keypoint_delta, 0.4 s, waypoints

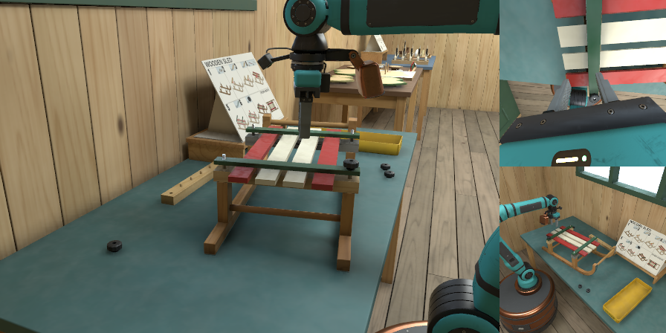R 111 216 861, -1 100 0, 7 1 100, 48. Camera 482, 0 33 95, 100 0 0

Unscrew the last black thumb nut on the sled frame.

R600510504487501505517500499
